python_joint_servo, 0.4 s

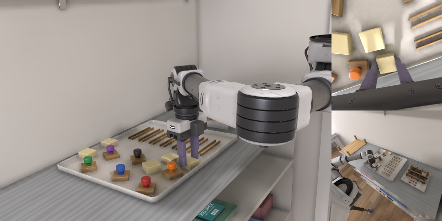R joints -84 93 89 132 87 88 -32, 581 114 29, 0 0 -100, -25 -97 0, 38. Torso joints 607. Base. Camera 168 886 435, 50 -81 -29, -86 -51 -6
arm.servo_j([-1.475, 1.630, 1.552, 2.296, 1.513, 1.543, -0.567])
arm.gripper.move(0.038)
torso.move(0.607)
base.move(0.000, 0.000, 0.000)

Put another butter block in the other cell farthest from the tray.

arm.servo_j([-1.401, 1.690, 1.450, 2.290, 1.400, 1.581, -0.651])
arm.gripper.move(0.035)
